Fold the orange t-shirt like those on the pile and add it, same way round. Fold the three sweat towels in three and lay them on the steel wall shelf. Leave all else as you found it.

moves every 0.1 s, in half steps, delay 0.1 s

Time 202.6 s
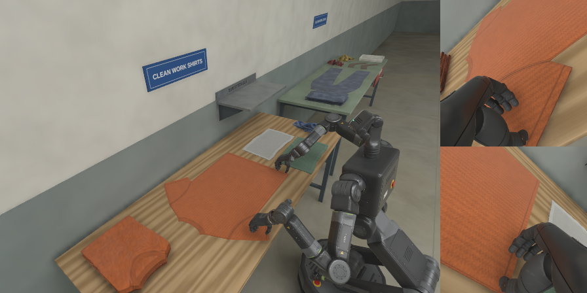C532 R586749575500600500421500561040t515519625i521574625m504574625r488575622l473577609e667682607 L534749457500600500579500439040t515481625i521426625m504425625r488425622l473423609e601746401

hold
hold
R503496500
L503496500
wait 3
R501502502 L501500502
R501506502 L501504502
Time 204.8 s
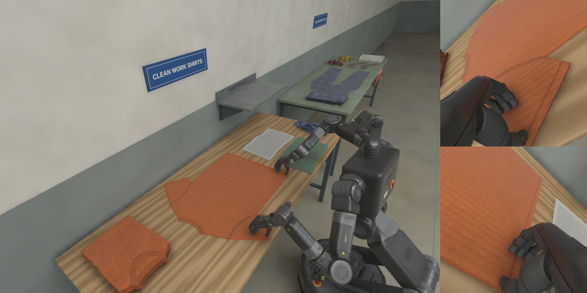C532 R585753574500600500421500561040t515519625i521574625m504574625r488575622l473577609e666685607 L534753457500600500579500439040t515481625i521426625m504425625r488425622l473423609e603747401

R501504502 L501502502
R503504500 L500502500
hold
hold
L503498500
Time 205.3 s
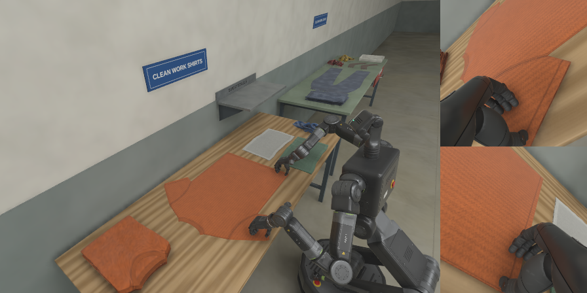C532 R585754574500600500421500561040t515519625i521574625m504575625r488575622l473577609e666686607 L534754457500600500579500439040t515481625i521426625m504425625r488425622l473423609e604748401

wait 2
R501500502501500502500t500506500i500495500m500495500r500495500l500495500 L501500502501500502500t500494499i500505500m500505500r500505500l500505500
R498502501503500503500 L500502503503500503500t500494500
R497504503i500495500r500495500l500495500 L498502504r500505500l500505500
R497504505t500506500i500495500m500495500r500495500l500495500 L497502505t500496500i500505500m500505500r500505500l500505500
R495504507i500495500m500495500r500495500l500495500 L494502505t500495500i500505500m500505500r500505500l500505500
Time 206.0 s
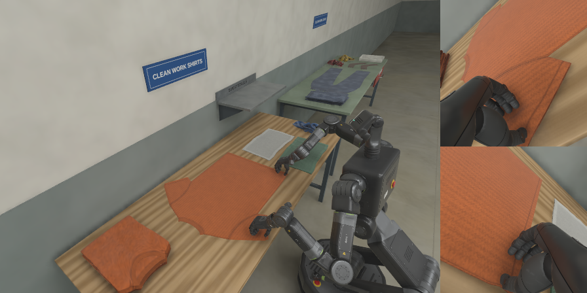C532 R585754575499600501421498561031t515524625i521570625m504570625r488570622l473572609e666686607 L534754457499600501579502439032t515477625i521430625m504430625r488430622l473428609e604748402

R495504507t500506499i500495500m500495500r500495500l500495500 L494502505t500494500i500505500r500505500l500505500
R497504505t500506499i500495500m500495500r500495500l500495500 L495502507i500505500m500505500r500505500l500505500
R497504505t500506500i500495500m500495500r500495500l500495500 L497502505t500494500i500505500m500505500r500505500l500505500
R497502505i500494500m500495500r500495500l500495500 L497502505t500494499i500505500m500505500r500505500l500505500
R497502505t500504500i500494500m500495500r500495500l500495500 L497502505t500493500i500506500m500505500r500505500l500505500
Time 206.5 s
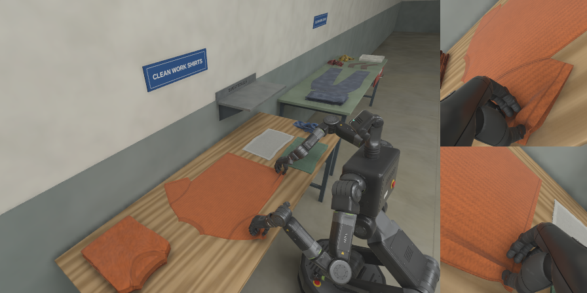C532 R584754576499600501421498561018t515530625i521563626m504563625r488562622l472564609e665686606 L532754458499600501579501439019t515471625i521437626m504438625r488438622l472436609e603748402

R497504505t500506500i500494500m500495500r500495500l500495500 L497502505t500494500i500506500m500505500r500505500l500505500
R497504505t500507500i500493500m500495500r500494500l500495500 L497502505t500495500i500506500m500505500r500505500l500505500
R497504505t500507500i500493500m500495500r500494500l500495500 L497502505t500494500i500507500m500505500r500505500l500505500
R497504505t500507499i500492499m500495500r500494500l500495500 L497502505t501493500i500507500m500505500r500505500l500505500
Rt500507499i500492498m500495500r500494500l500495500 Li500507499m500505500r500505500l500505500
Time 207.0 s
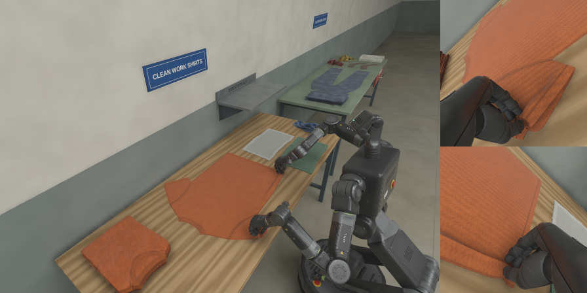C532 R582754577499600501421498561004t515536625i521555627m504555626r488554622l472556609e665686606 L531754459498600501579502439004t514464625i521445626m504445626r488445622l472444609e602747402

Ri500493498m500494500r500494500l501495500 L500504503t500492499i500507498m500506500r500506500l500505500
Rt500504499m500494499l501495500 Lt500492499m500506499r500506500l500505500
Rt500506498i499497499m500499499 Lt500496499i500503499m500504499
Rt501520493i498490496m500496497 Lt502481493i499510496m500504497
Rt503534485i498483492m501493495 Lt504468485i497518492m501508495l501501500
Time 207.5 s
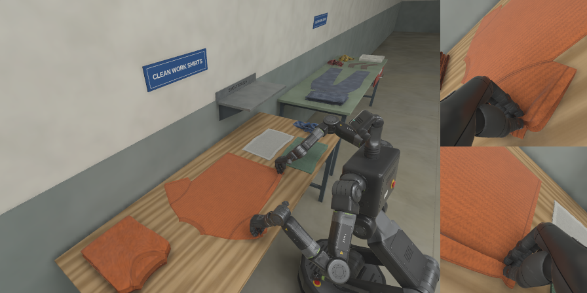C532 R582754577499600501421498561000t515537625i521551626m504551626r488547622l473549609e665686606 L531754459498600501579502439000t514462626i522449626m504449626r487453622l472451609e601747402

Rt506542478i498477489m501489494 Lt506458477i496523489m501511494
Li496523489
hold
Rt506530482m501492496
L500502500
Li497523488
hold
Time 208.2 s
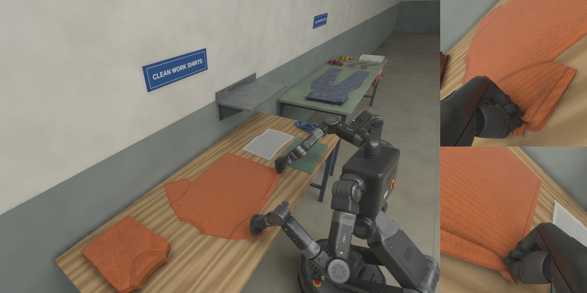C532 R582754577499600501421498561000t513548622i521550626m504549624r488547622l473549609e665686606 L531754459498600501579502439000t514459625i521450626m503450625r488453622l473451609e601747402

R501498502 L501498502
R501494502 L501492502499500498500
R501490502499500498500 L501482502
R501484502 L500474503499500498500
R501478502497500500500 L500470503
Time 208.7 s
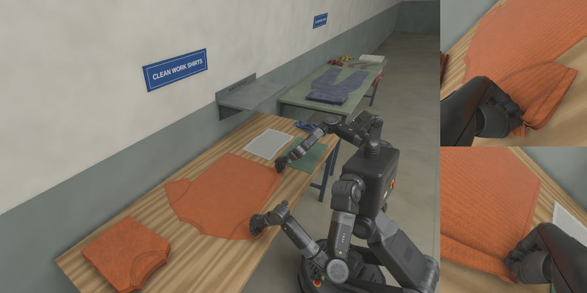C532 R582754577499600501421498561000t513548622i521551626m504549624r488547622l473549609e665686606 L531753459499600500579501439000t514458625i522449626m503450625r488453622l473451609e600747402

R501476502 L497468503
R500476503t507530482 L494468505
R500478503 L492468506
R500480503 L491472508
R500484503t503511496i499491496m501497499r500504500l500504500 L494476508
